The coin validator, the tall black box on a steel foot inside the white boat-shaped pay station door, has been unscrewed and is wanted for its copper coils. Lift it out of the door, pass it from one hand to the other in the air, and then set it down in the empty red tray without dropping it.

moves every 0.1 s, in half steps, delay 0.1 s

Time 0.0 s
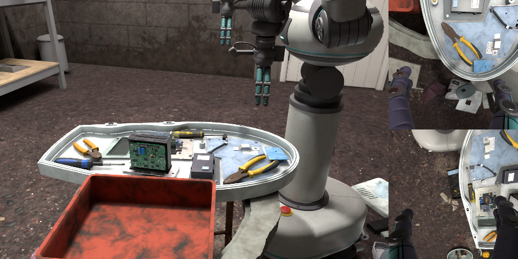C526 R523539477500600500486500401083t500450596i508549597m492549597e557476516 L535554407500600500514500599083t500550596i508451597m492451597e562466425

hold
R500506500 L500506500
R500518500e500518500 L500520500e497518499
R500534500e500536500 L500534500e500536500
R500544500e500544500 L500542500e502544499
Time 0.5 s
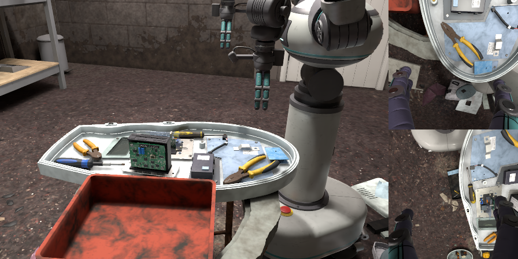C526 R523543477500600500486500401083t500450596i508549597m492549597e556477516 L535557407500600500514500599083t500550596i508451597m492451597e561467425

R500542500e500542500 L500542500e500542500
R500534500e503540501 L500534500e506538504
R500518500e503524501 L502518499e506524504
hold
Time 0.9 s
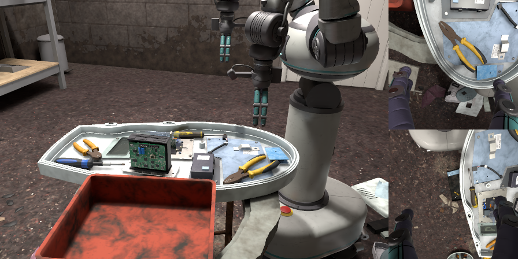C526 R523551477500600500486500401083t500450596i508549597m492549597e556487516 L535565407500600500514500599083t500550596i508451597m492451597e562477425

hold
hold
hold
R509512496500504500500t500502500i500498500m500498500
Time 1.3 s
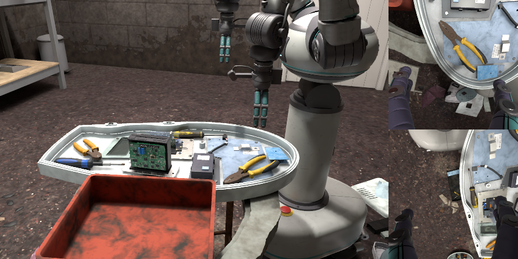C526 R523551477500600500486500401083t500450596i508549597m492549597e557487516 L535566407500600500514500599083t500550596i508451597m492451597e562478425

R517528489500508500500t500506500i500494500m500494500
R525544481500512500500t500509500i500491500m500491500
R533560476500518500500t500510500i500490500m500490500
R542576470500522500500t500510500i500490500m500490500
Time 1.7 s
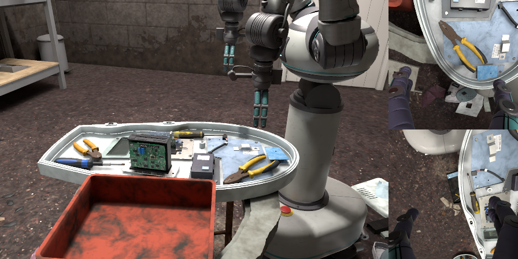C526 R527558474500600500479500402073t500457596i508541597m492541597e557488513 L535566407500600500514500599083t500550596i508451597m492451597e562478425

R549586465500524500500t500508500i500489500m500489500e492522443
R550590463500526500500t500506500i500489500m500489500e484534444
R548588464500526500500t500505500i500490500m500490500e480542445
R544576470500522500500t500506500i500496500m500496500e474546461
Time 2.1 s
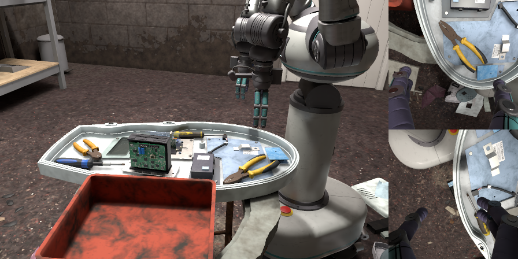C526 R537577466500600500461500408051t500467597i508529597m492529597e555492501 L535566407500600500514500599083t500550596i508451597m492451597e562478425

R537562474500518500500t500507500i500497500m500497500e462552485
R525544481498514501500t500500499i500496499m500496499e461548500
R514528488498510501500t500513498i500485497m500485497e471536503
R508514493t500499500i500499500m500499500e486520501
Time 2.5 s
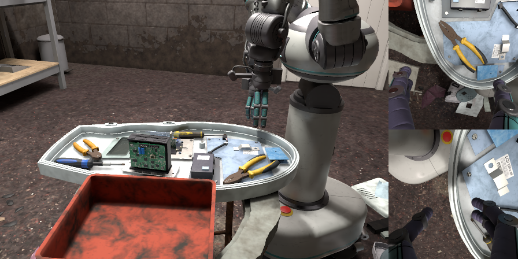C526 R544589461500600500450500413041t500472596i508524597m492524597e548503496 L535566407500600500514500599083t500550596i508451597m492451597e562478425

Rt500501500
Rt500499500i500505501m500505501
Rt500501500i500504500m500504500
R499502503i500502500m500502500 L498498501t500498500i500502500m500502500
R496512506500498500500 L495498504500508500500t500495500i500505500m500505500
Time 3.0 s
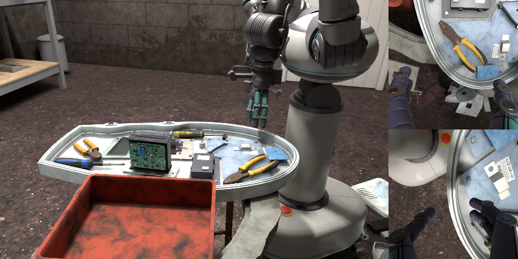C526 R545591460500600500449500414037t500475596i508523597m492523597e546505497 L535566407500600500514500599083t500550596i508451597m492451597e562478425

R496526510500496500500e484522504 L490498506500514500500t500495500i500505500m500505500
R495540509e475540508 L485496506502520499500t500495500i500504500m500504500
R496548506t500502500i500498500m500498500e473552507 L481494507503524501500t500496500i500504500m500504500
R498542501t500505500i500495500m500495500e480544504 L478494509503528501500t500497500i500504500m500504500
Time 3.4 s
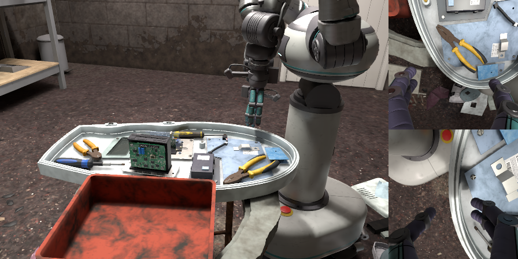C526 R544597462500600500451500413037t500476596i508524597m492524597e541513498 L533565409500600501526499597076t500544596i508457597m492457597e562478425

R500532500t500505500e487534501 L474492510502534499500t500497500
R500516500t500505500i500495500m500495500e494520500 L474492510502536499500t500499500
R500504500t500505500i500495500m500495500 L472492511503538501500t500492501i500506501m500506501
Rt500505500i500495500m500495500 L470492512503538501500t500499500i500501500m500501500
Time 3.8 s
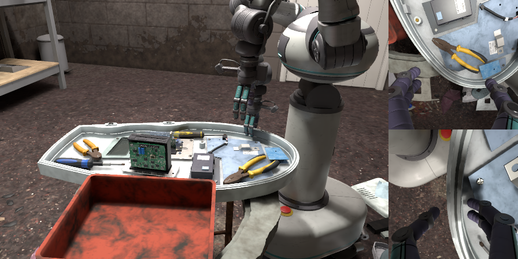C526 R544603462500600500451500413028t500480596i508520597m492520597e540518498 L528564411500600502546498589069t500541596i508460597m492460597e561478423

Rt500505500i500495500m500495500 L470492512503538501500t500497500i500503500m500503500
Rt500505500i500495500m500495500 L472492511501538502500t500503499i500498499m500498499
Rt500505500i500495500m500495500 L472494511502538499500
Rt500505500i500495500m500495500 L470494512502538499500
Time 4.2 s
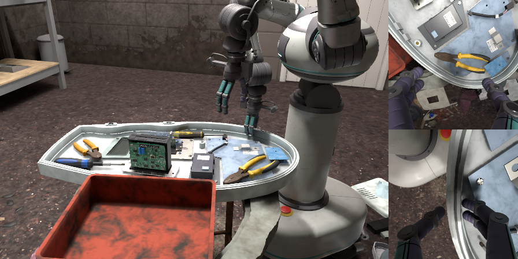C526 R544603462500600500451500413017t500486596i508514597m492514597e540518498 L521562413500600503570498571064t500538597i508463597m492463597e559479421

R501500502500498500500t500505500i500499500m500499500 L470492512503538501500
R496500512500496500500t500505500e491506516 L473492513503538501500
R491500525502492499500t500503498i500495498m500495498e484512535 L473492513503538501500
R484500541502486499500t500508495i500489496m500489496e483510548 L470492512502538499500
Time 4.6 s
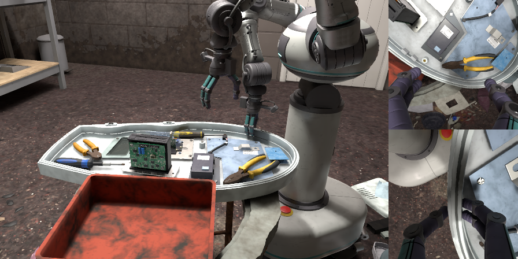C526 R543603463500600500452500412012t500492596i508514598m492514598e539518499 L515560416501600505588497548068t500540596i508461597m492461597e556481418

R480500551500482500500t500512493i500482494m500483494e484506558 L470492512502538499500
R477500556500482500500t500512493i500482493m500482493e488502556 L471492514503538501500
R478500558500480500500t500513493i500484494m500484494e493496552 L473492513503538501500
R478500558500480500500e499488546 L472492511503538501500
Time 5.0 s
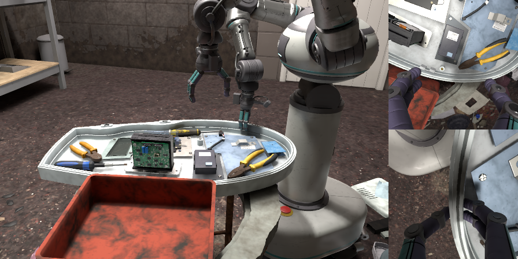C526 R539603472500600500463500407009t500494595i508514597m492513597e536520510 L508559419503600506598496521068t500540596i508461597m492461597e552483416

R478498558502480499500e502486542 L470492512502538499500
R477498556502480499500 L470492512502538499500
R475500557500482500500 L472492511503538501500
R478498558500482500500 L472492511503538501500
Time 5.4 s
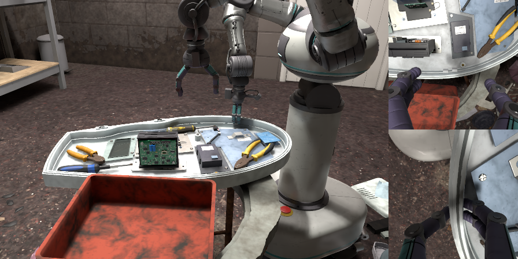C526 R534603484500600500477500403008t500494595i508514597m492513597e536517520 L502557421505600506600496492068t500540596i508461597m492461597e548486414

R478498558502482499500 L470492512501538502500
R479500556502482499500 L471492514503538501500
R480500551501484502500 L473492513502540499500
R485498543501488502500 L472492511502538499500
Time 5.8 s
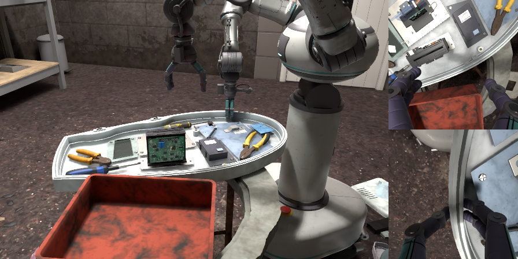C526 R529603496501600500491500400008t500494595i508514597m492514597e537517530 L496556424506600506593497463068t500540596i508461597m492461597e543490413

R490498530500492500500 L472492511503538501500
R495500515 L470492512503538501500
L471492514503538501500
R501498504502500499500 L473492513502538499500
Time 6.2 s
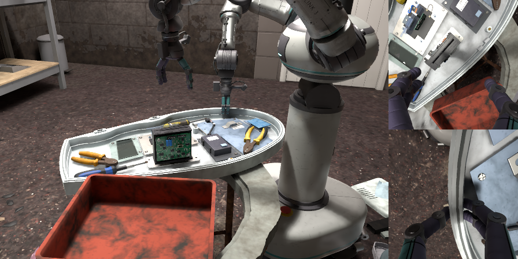C526 R527603502500600499497499400008t500494595i508514597m492514597e538516535 L489554426508600506578498438068t500540596i508461597m492461597e538494414

L472492511500538500500
R501500502 L472492511503538501500
L475492512503534501500
L478494509501528502500
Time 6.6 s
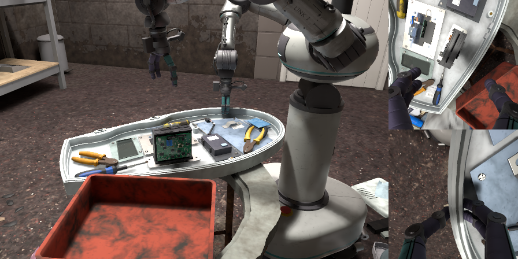C526 R527603503500600500498500400008t500494595i508514597m492514597e538516535 L483552429509599505557499418068t500540596i508461597m492461597e533500417

L483494507500522500500
L488496507502518499500
L490496506502516499500
L493498503500510500500
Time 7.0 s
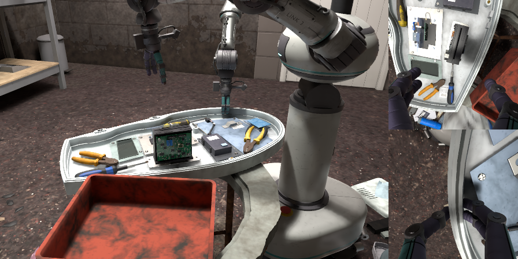C526 R527603503500600500498500400008t500494595i508514597m492514597e538516535 L479551431510599504541500409068t500540596i508461597m492461597e530504420

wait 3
Rt500507497i500492498m500492498
Rt500501500i500499500m500499500
Rt500499500i500501500m500501500
hold
Rt500499499i500501499m500501499
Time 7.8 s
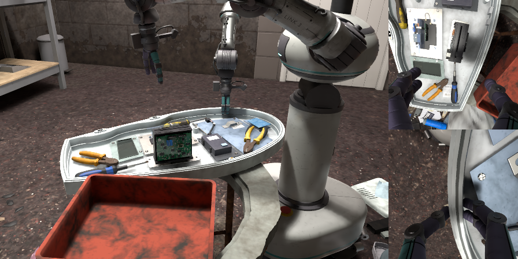C526 R527603503500600500497500400012t500493595i508515598m492515598e538516535 L478551431510599504537500407068t500540596i508461597m492461597e529505421

hold
Rt500495500i500505500m500505500
Rt500489501i500506500m500506500
Ri500504500m500504500
Rt500493501i500501500m500501500
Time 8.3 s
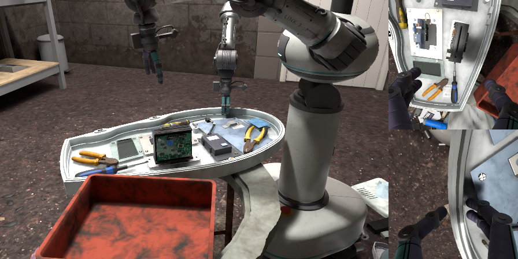C526 R527603503500600500497500400023t500486595i508520597m492520597e538516535 L478551431510599504537500407068t500540596i508461597m492461597e529505421

Rm500499499
Rt500498500
R500492500t500496500i500502500m500502500
R500478500498504501500t500493500i500506499m500506500
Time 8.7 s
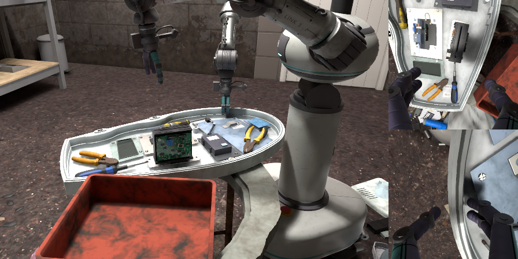C526 R527603503500600500497500400028t500481596i508520597m492520597e538516535 L478551431510599504537500407068t500540596i508461597m492461597e529505421

R500460500494508500500t500490500i500509499m500509500
R499444498490514497500t500489500i500511500m500511500e523474536
R496444491486520497500t500488500i500511500m500512500
R493458483483524496500t500490500i500510500m500511500
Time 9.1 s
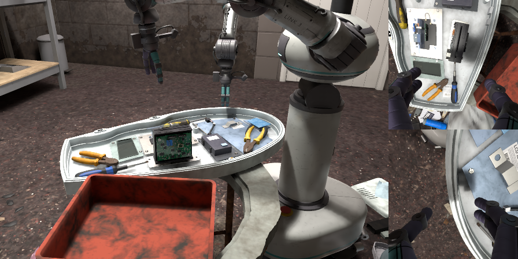C526 R527594502501600495489495401049t500470596i508530597m492529597e542512539 L478551431510599504537500407068t500540596i508461597m492461597e529505421

R493474477481526497500t500493500
R491484473481528497500
R491490471481530495500
R488494470479532496500i500501500
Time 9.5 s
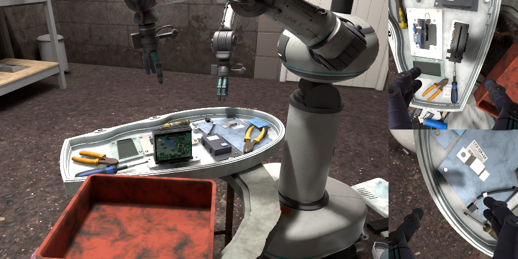C526 R525588497501598481469482407065t500461596i508537597m492538597e544510543 L478551431510599504537500407068t500540596i508461597m492461597e529505421

R490496470479530496500
R490496470479530496500
R490494470479530496500
R490494470479530496500
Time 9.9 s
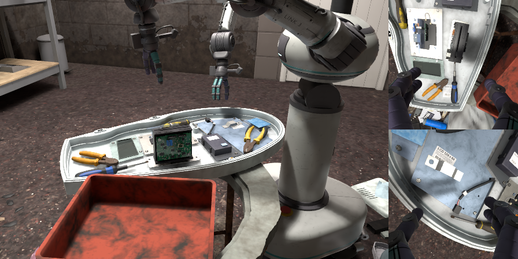C526 R523587490498594465448469420066t500461596i508538597m492538597e543512543 L478551431510599504537500407068t500540596i508461597m492461597e529505421

R491496471479530496500
R491496471479530496500e496500491
R492496469480530497500e496496484
R492496469481530497500e494488474
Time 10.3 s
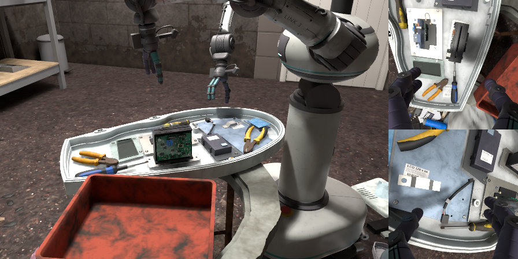C526 R520586483492587452430460440066t500461596i508538597m492538597e542512542 L478551431510599504537500407068t500540596i508461597m492461597e529505421

R491496471481530495500e494478459
R490496470479532496500
R492498469479532496500
R492496469479530496500
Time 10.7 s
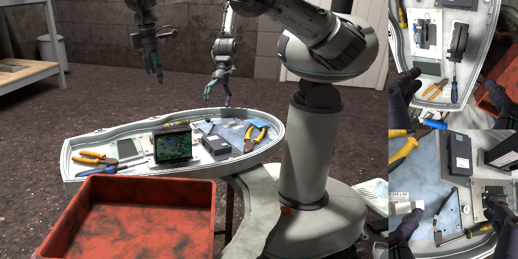C526 R518585476482580442418456465066t500461596i508538597m492538597e541508533 L478551431510599504537500407068t500540596i508461597m492461597e529505421

R489496472480530497500
R489498472480530497500e499494444
R491500471479530496500
R492500469479530496500
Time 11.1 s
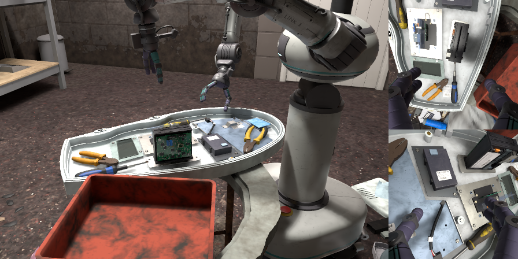C526 R516585470470571436411455492066t500461596i508538597m492538597e541505520 L478551431510599504537500407068t500540596i508461597m492461597e529505421

R492500469479530496500
R492500469479530496500
R493500471480530497500
R493500471480530497500e492522486
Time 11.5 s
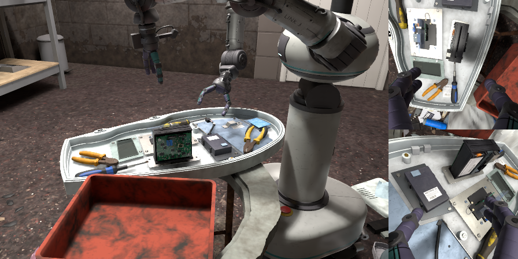C526 R514585463457561434411459519066t500461596i508538597m492538597e540507513 L478551431510599504537500407068t500540596i508461597m492461597e529505421

R492500469479530496500e486530501
R491500471481532495500e487530499
R493500471481532495500e488534496
R492502469479530496500e486542501
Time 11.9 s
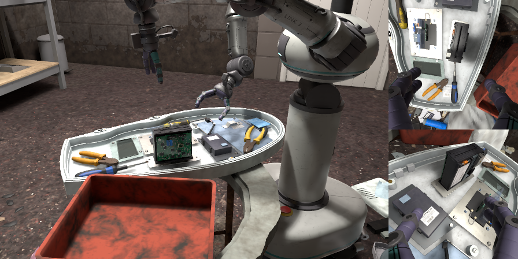C526 R511585456442552437419468548066t500461596i508538597m492538597e537514510 L478551431510599504537500407068t500540596i508461597m492461597e529505421

R490502470479530496500e487546499
R493502471479530496500e489548494
R493502471480530497500e491548493
R492502469480530497500e493554492
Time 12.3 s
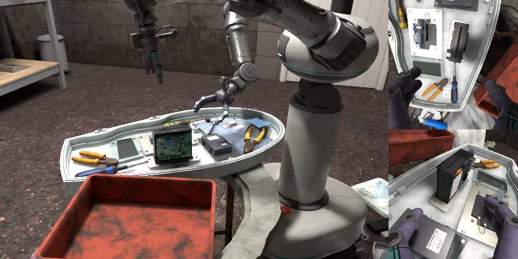C526 R509585450431545443430478568066t500461596i508538597m492538597e535522510 L478551431510599504537500407068t500540596i508461597m492461597e529505421

R492502469479530496500e496558489
R493502471479530496500e497558488
R492502475481526497500e502556488
R493502477486522497500e504552490
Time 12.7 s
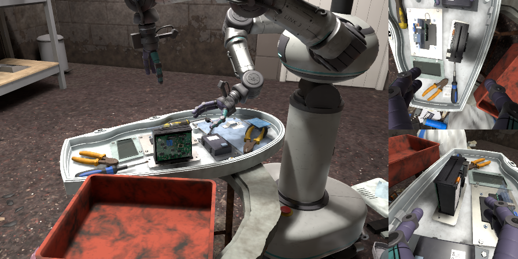C526 R507586443421540454447492584066t500461596i508538597m492538597e534534508 L478551431510599504537500407068t500540596i508461597m492461597e529505421

R495502483488518498500e505538491
R497502488491512499500
R499500492496506500500
hold
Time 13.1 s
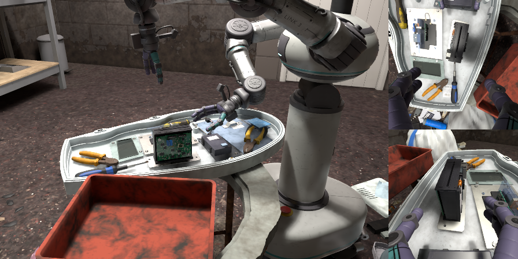C526 R506586440416538460457499590066t500461596i508538597m492538597e535543505 L478551431510599504537500407068t500540596i508461597m492461597e529505421

hold
hold
R489502494e501514504
R475504486e504524499
R464510480500502500500e507522486
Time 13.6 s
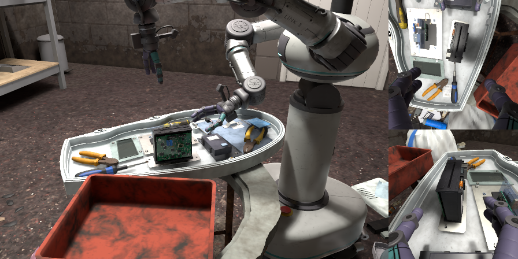C526 R504587439416538460457500590066t500461596i508538597m492538597e536545505 L478551431510599504537500407068t500540596i508461597m492461597e529505421

R456514477e512526480
R454516477e514532481
R458518480e516534481
R465516484e515528479
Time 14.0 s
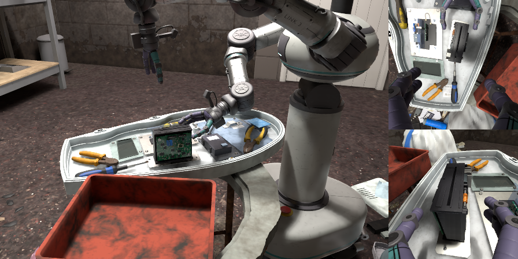C526 R496589435416538461458499591066t500461596i508538597m492538597e538550502 L478551431510599504537500407068t500540596i508461597m492461597e529505421

R476510488e512516487
hold
R497502499
R500500500
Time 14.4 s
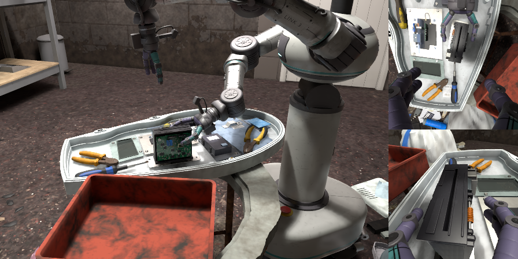C526 R491592432416538461458499591066t500461596i508538597m492538597e540554498 L478551431510599504537500407068t500540596i508461597m492461597e529505421

Rt500504500i500497500m500497500
Rt500505500i500495500m500495500
hold
Ri500495500m500495500
Ri500495500m500495500
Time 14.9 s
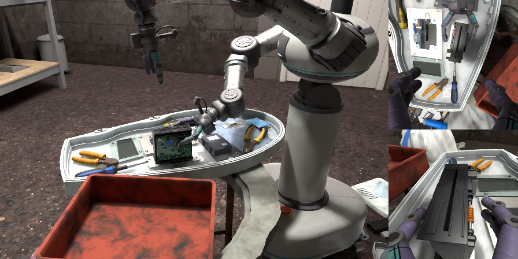C526 R491592432416538461458499591057t500466596i508534597m492534597e540554498 L478551431510599504537500407068t500540596i508461597m492461597e529505421

Rt500502500i500495500m500495500
Rt500503500i500495500m500495500
Rt500503500i500495500m500495500
Rt500503500i500495500m500495500
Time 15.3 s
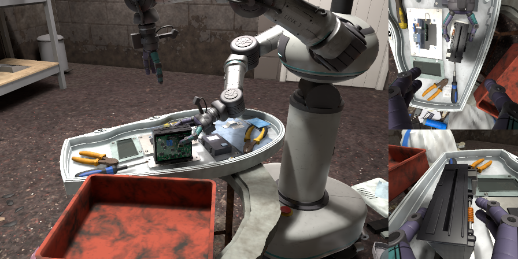C526 R491592432416538461458499591048t500468596i508527597m492528597e540554498 L478551431510599504537500407068t500540596i508461597m492461597e529505421

Rt500503500i500495500m500495500
Rt500504500i500495500m500495500
Rt500504500i500495500m500495500
Rt500504500i500495500m500495500
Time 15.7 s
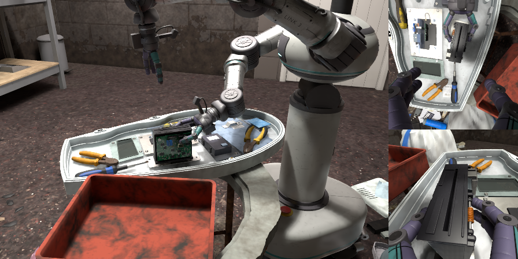C526 R491592432416538461458499591040t500471596i508523597m492523597e540554498 L478551431510599504537500407068t500540596i508461597m492461597e529505421

Rt500505500i500500499m500495500
Rt500505500i500501500m500495500
Rt500504499i500496499m500497499
Rt500516496i500486497m500487496
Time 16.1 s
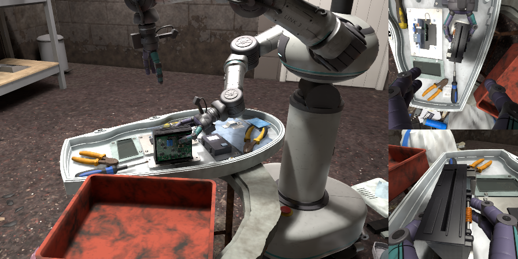C526 R491592432416538461458499591035t500475596i508522597m492520597e540554498 L478551431510599504537500407068t500540596i508461597m492461597e529505421

Rt500528488i500476491m500476490
Rt500535480i500471487m500470485
Ri500471486
Rt500534480i500470486m500469484
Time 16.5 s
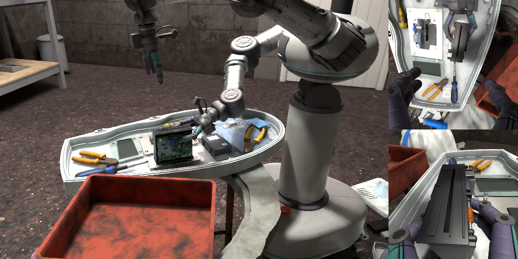C526 R491592432416538461458499591029t500478595i508520596m492519596e540554498 L478551431510599504537500407068t500540596i508461597m492461597e529505421

Ri500469485
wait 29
Rm500469484
Rt500533481m500469483
hold
hold
hold
hold
hold
hold
hold
R503494501i500469484
R504488500
R507482501
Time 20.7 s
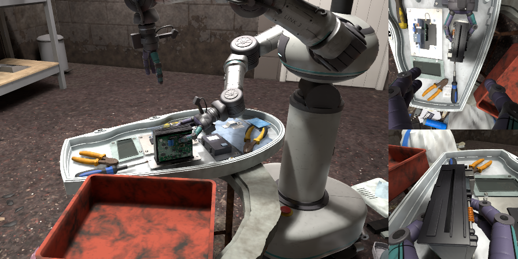C526 R491592432416538461458499591029t500478595i508519596m492519596e540554498 L478551431510599504537500407068t500540596i508461597m492461597e529505421

R510476504
R510470503
R504466500
R503452501498498501500
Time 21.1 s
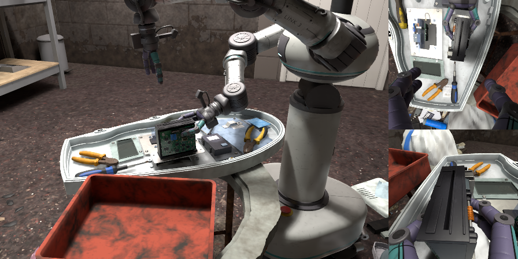C526 R492587433416538461458499591029t500478595i508519596m492518596e538551500 L478551431510599504537500407068t500540596i508461597m492461597e529505421

R501438504500496500500
R500432504500492500500
R498436505500488500500
R499452507500488500500
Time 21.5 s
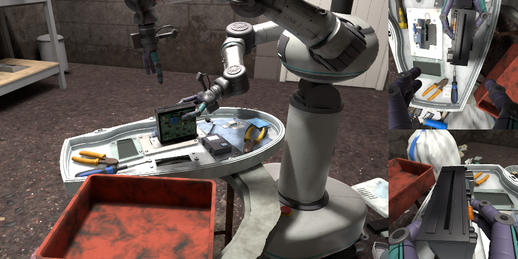C526 R493575433417538458455500589029t500478595i508519596m492518596e536543504 L478551431510599504537500407068t500540596i508461597m492461597e529505421

R498468505500490500500
R499482503
hold
hold
